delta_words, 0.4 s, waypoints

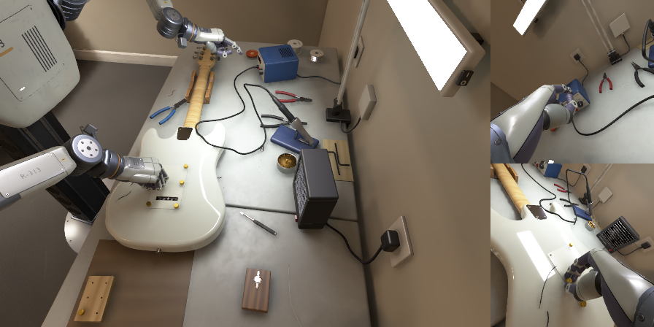R -254 636 417, 0 100 0, 92 0 40, 5, tips 15 36 125, 24 56 126, 6 56 125, -10 40 66, -22 39 59. L -79 578 938, 36 93 9, -90 37 -22, 0, tips 33 -78 94, 29 -110 121, 5 -40 64, -10 -37 59, -22 -37 54. Base. Camera 716, 0 79 61, 100 0 0

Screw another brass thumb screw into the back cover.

R away 1 cw 48 close 5t502513496i498495498m499492497r500500498l501500498 L right 0t500500500i500500500m500500500r500500500l500500500 B500500500
